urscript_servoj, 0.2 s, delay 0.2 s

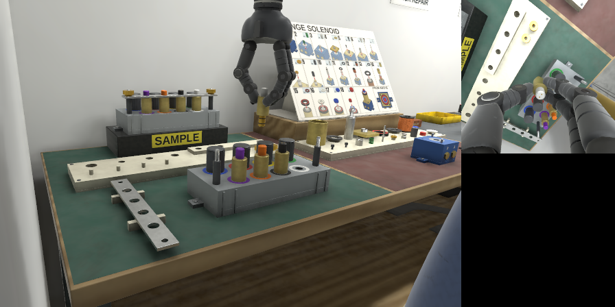R joints 128 26 -116 117 -69 26 -32, 652 -68 186, 0 -1 -100, -87 -50 1, 14, tips 0 -19 175, 15 18 177, -15 18 177. Torso joints 605. Base. Camera 55 386 268, 81 -51 -28, -52 -85 4
servoj([2.2282, 0.4534, -2.0182, 2.0452, -1.1962, 0.4554, -0.5499])
rq_move(231)
set_thumb([0.000, -0.019, 0.175])
set_index([0.015, 0.018, 0.177])
set_middle([-0.015, 0.018, 0.177])
set_torso([0.605])
set_base([0.000, 0.000, 0.0000])

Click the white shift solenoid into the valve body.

servoj([2.2287, 0.5092, -1.9720, 2.2742, -1.1654, 0.4211, -0.3645])
rq_move(254)
set_thumb([0.000, 0.011, 0.160])
set_index([0.015, -0.005, 0.167])
set_middle([-0.015, -0.006, 0.167])
set_torso([0.606])
set_base([0.000, 0.000, -0.0003])
